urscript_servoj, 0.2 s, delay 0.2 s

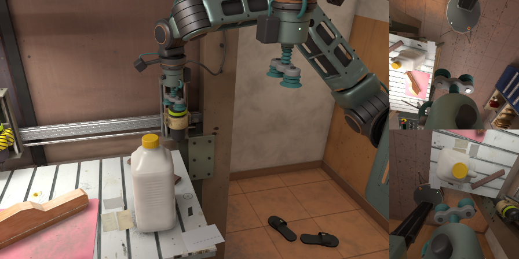R joints 146 21 20 73 68 -60 94, 572 -380 361, 0 1 -100, 46 -89 0, 40. L joints 156 -8 35 59 -48 -100 83, 456 -36 541, 0 0 -100, 0 100 0, 40. Torso joints 729. Camera 709 412 712, -21 -86 -47, -97 24 0
servoj([2.5413, 0.3632, 0.3553, 1.2751, 1.1900, -1.0455, 1.6364]) # right
rq_move(0) # right
servoj([2.7147, -0.1437, 0.6100, 1.0239, -0.8439, -1.7456, 1.4483]) # left
rq_move(0) # left
set_torso([0.729])

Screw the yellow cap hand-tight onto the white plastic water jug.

servoj([2.6307, 0.4001, 0.3834, 1.3905, 1.2283, -1.0248, 1.6630]) # right
servoj([2.7167, -0.1440, 0.6092, 1.0251, -0.8448, -1.7444, 1.4488]) # left
